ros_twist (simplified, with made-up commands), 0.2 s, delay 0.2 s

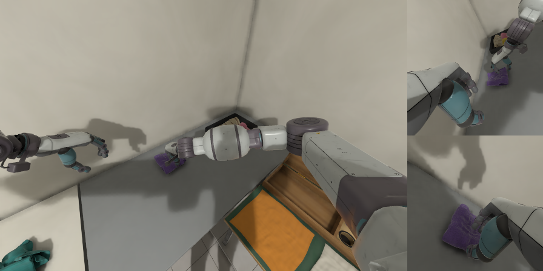R 674 70 874, 9 5 -99, 88 46 11, 42, tips 21 27 153, 30 89 155, 6 89 154. L 542 337 1100, 7 -4 -100, -84 53 -8, 49, tips 21 -23 153, 30 -92 155, 6 -92 154. Base. Head -10 42. Camera 157 -15 1515, 73 -13 -67, -17 -98 0

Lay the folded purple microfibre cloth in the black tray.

right_twist: {linear: {x: -0.003, y: 0.001, z: -0.066}, angular: {x: 0.00, y: 0.00, z: 0.00}}
right_gripper: {position: 0.042}
right_thumb: {thumb_x: 0.000, thumb_y: 0.000, thumb_z: 0.000}
right_index: {index_x: 0.000, index_y: 0.000, index_z: 0.000}
right_middle: {middle_x: 0.000, middle_y: 0.000, middle_z: 0.000}
left_twist: {linear: {x: 0.000, y: 0.000, z: 0.000}, angular: {x: 0.00, y: 0.00, z: 0.00}}
left_gripper: {position: 0.049}
left_thumb: {thumb_x: 0.000, thumb_y: 0.000, thumb_z: 0.000}
left_index: {index_x: 0.000, index_y: 0.000, index_z: 0.000}
left_middle: {middle_x: 0.000, middle_y: 0.000, middle_z: 0.000}
cmd_vel: {linear: {x: 0.000, y: 0.000}, angular: {z: 0.00}}
head: {pan: 0.00, tilt: 0.00}
